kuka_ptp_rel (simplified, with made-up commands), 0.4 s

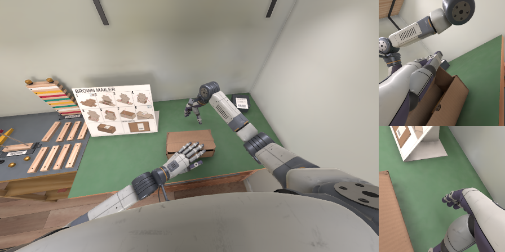R joints 40 17 -34 80 44 -84 -2, 586 -103 121, -29 -2 -96, 78 57 -25, 96, tips 16 -12 123, 21 106 124, 4 106 125, -12 107 121, -28 104 102. L joints 1 37 -57 125 9 -22 12, 319 -46 120, 29 -49 -82, -42 71 -57, 29, tips 55 -104 75, 27 -141 100, 4 -154 102, -18 -145 97, -40 -123 85. Torso joints 773. Base. Head -9 54. Camera 122 -11 705, 58 -9 -81, -15 -99 0

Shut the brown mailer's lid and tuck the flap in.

L: PTP_REL {A1 -0.14, A2 -0.08, A3 -0.01, A4 -0.09, A5 -0.14, A6 0.09, A7 -0.03}
L: GRIP(30.7)
L: SET_index({index_x -0.8, index_y -0.8, index_z -2.3})
